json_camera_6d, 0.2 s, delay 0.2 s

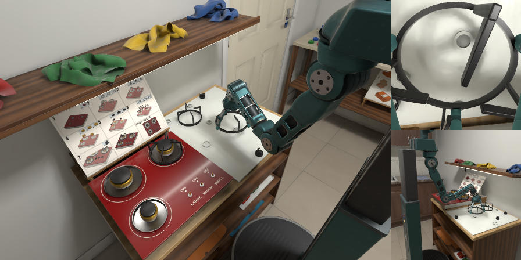R 181 -47 1169, 6 74 67, 5 67 -74, 148, tips 0 -88 150, 76 44 150, -74 43 151. Base. Camera 834, -6 -74 -67
{"arm": {"position": [0.181, -0.047, 1.169], "rotation": [0.997, -0.077, -0.002, 0.050, 0.668, -0.742], "gripper": 0.148, "thumb": [0.000, -0.088, 0.150], "index": [0.076, 0.044, 0.150], "middle": [-0.074, 0.043, 0.151]}, "base": [0.000, 0.000, 0.000]}

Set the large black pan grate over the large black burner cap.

{"arm": {"position": [0.098, -0.055, 1.168], "rotation": [0.973, -0.188, 0.131, 0.223, 0.644, -0.732], "gripper": 0.143, "thumb": [0.000, -0.071, 0.154], "index": [0.053, 0.028, 0.157], "middle": [-0.053, 0.028, 0.157]}, "base": [0.000, 0.000, 0.000]}
